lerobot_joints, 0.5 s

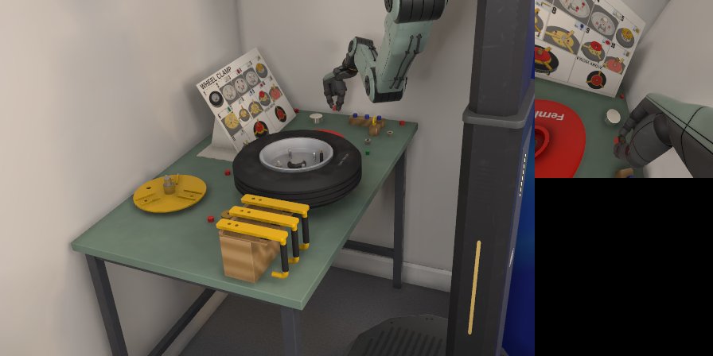R joints 59 37 60 19 -65 -32, 520 -572 822, 0 0 -100, 87 -49 1, 4, tips 20 40 148, 22 73 150, 8 54 75, -14 52 68. Torso joints 635. Base. Camera -289 1327 1647, 45 -76 -47, -88 -47 -8
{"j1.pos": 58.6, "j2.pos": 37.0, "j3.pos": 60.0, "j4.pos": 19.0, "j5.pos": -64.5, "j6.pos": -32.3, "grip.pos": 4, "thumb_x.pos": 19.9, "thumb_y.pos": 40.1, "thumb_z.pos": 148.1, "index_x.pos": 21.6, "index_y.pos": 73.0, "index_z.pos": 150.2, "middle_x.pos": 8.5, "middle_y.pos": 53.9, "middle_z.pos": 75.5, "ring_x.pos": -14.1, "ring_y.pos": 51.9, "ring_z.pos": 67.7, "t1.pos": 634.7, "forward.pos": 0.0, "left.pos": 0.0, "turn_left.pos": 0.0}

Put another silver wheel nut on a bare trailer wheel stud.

{"j1.pos": 56.6, "j2.pos": 30.0, "j3.pos": 84.9, "j4.pos": 23.1, "j5.pos": -85.7, "j6.pos": -36.4, "grip.pos": 0, "thumb_x.pos": 20.6, "thumb_y.pos": 50.8, "thumb_z.pos": 145.2, "index_x.pos": 23.1, "index_y.pos": 62.2, "index_z.pos": 147.0, "middle_x.pos": 8.5, "middle_y.pos": 53.9, "middle_z.pos": 75.4, "ring_x.pos": -14.2, "ring_y.pos": 51.9, "ring_z.pos": 67.7, "t1.pos": 634.6, "forward.pos": 0.0, "left.pos": 0.0, "turn_left.pos": 0.0}
